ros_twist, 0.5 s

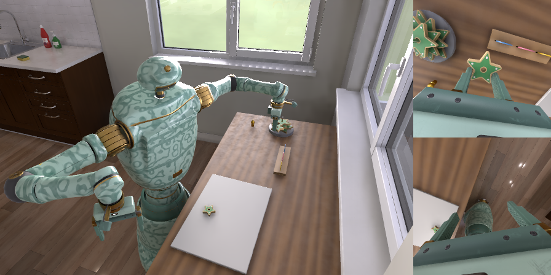R 363 -396 221, 0 -1 -100, -50 -86 1, 110. L 319 572 133, 1 0 -100, 42 -91 1, 43. Base. Camera 955 -594 943, -58 58 -56, 72 69 -4

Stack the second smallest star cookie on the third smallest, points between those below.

right_twist: {linear: {x: 0.000, y: 0.000, z: 0.000}, angular: {x: 0.00, y: 0.00, z: 0.00}}
right_gripper: {position: 0.110}
left_twist: {linear: {x: -0.081, y: 0.222, z: -0.001}, angular: {x: 0.00, y: 0.00, z: 0.36}}
left_gripper: {position: 0.041}
cmd_vel: {linear: {x: 0.000, y: 0.000}, angular: {z: 0.000}}
